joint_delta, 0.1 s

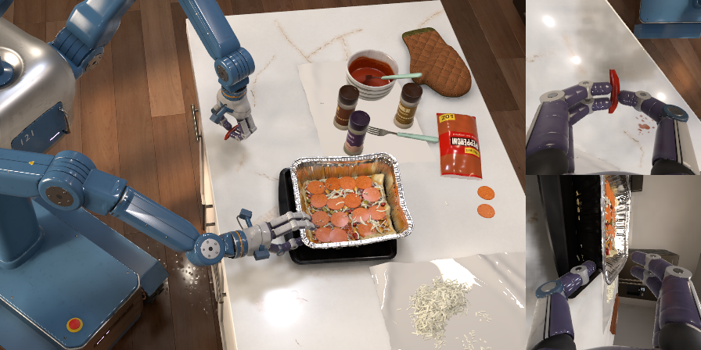R joints 108 -23 43 114 -39 -121, 792 186 985, 55 81 -20, 10 17 98, 50, tips 0 -34 145, 12 33 147, -12 33 147. L joints 163 31 111 -38 -54 11, 473 348 947, 0 0 -100, -100 6 0, 7, tips 0 14 129, 12 -10 130, -12 -10 130. Torso joints 636. Camera 1214 -683 2479, -32 51 -80, 81 58 5

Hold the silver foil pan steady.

R494500492498503502501t500500500i500501500m500501500 L501498498504497498493t500497499i500501500m500502499
